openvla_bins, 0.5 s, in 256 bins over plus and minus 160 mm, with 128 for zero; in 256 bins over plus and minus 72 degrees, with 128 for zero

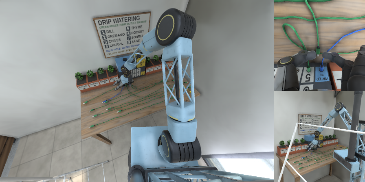R -118 -66 1001, -14 46 88, -93 24 -27, 16, tips 0 -21 158, 30 125 157, 0 18 160, -30 125 157. Base. Head -2 54. Camera 1605, 0 -59 -81

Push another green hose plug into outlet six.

129 143 145 128 128 128 25 128 129 128 128 128 128 128 127 128 128 128 128 128 128 128 128 128
